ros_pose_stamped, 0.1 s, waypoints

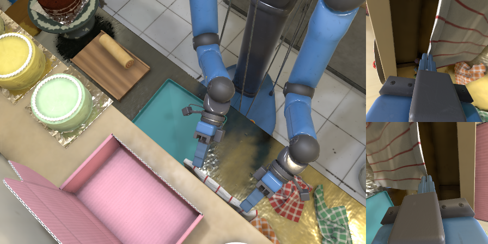R 612 96 1173, 88 19 -43, 46 -9 88, 2. L 648 274 1174, 86 -23 -46, -45 9 -89, 2. Base. Camera 769 198 2078, -25 -22 -94, -53 85 -5
right_pose: {position: {x: 0.6123, y: 0.0963, z: 1.1731}, orientation: {x: 0.593, y: 0.605, z: 0.442, w: 0.295}}
right_gripper: {position: 0.0020}
left_pose: {position: {x: 0.6483, y: 0.2739, z: 1.1737}, orientation: {x: -0.531, y: 0.670, z: -0.416, w: 0.310}}
left_gripper: {position: 0.0023}
base: {forward: 0.0000, left: 0.0000, turn_left: 0.000}

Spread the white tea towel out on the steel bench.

right_pose: {position: {x: 0.5776, y: 0.1035, z: 1.1359}, orientation: {x: 0.611, y: 0.614, z: 0.423, w: 0.266}}
right_gripper: {position: 0.0043}
left_pose: {position: {x: 0.6136, y: 0.2807, z: 1.1372}, orientation: {x: -0.544, y: 0.686, z: -0.389, w: 0.287}}
left_gripper: {position: 0.0036}
base: {forward: 0.0000, left: -0.0001, turn_left: 0.000}
